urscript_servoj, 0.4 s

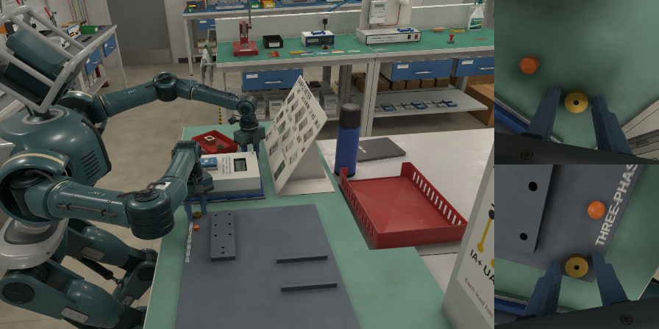R joints 93 35 -96 113 -89 85 -36, 398 -104 23, 0 0 -100, -91 -41 0, 36. L joints 100 18 -121 50 115 -76 140, 621 198 14, 1 0 -100, 92 40 1, 37. Torso joints 266. Base. Camera 418 -1020 710, 13 85 -51, 98 -18 -5
servoj([1.6265, 0.6173, -1.6681, 1.9752, -1.5557, 1.4899, -0.6351]) # right
rq_move(172) # right
servoj([1.7507, 0.3194, -2.1038, 0.8739, 2.0092, -1.3221, 2.4370]) # left
rq_move(170) # left
set_torso([0.266])
set_base([0.000, 0.000, 0.0000])

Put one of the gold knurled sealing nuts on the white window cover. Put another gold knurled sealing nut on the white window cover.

rq_move(255) # right
servoj([1.7521, 0.3192, -2.1034, 0.8733, 2.0098, -1.3241, 2.4366]) # left
rq_move(255) # left
set_base([0.000, 0.000, -0.0001])
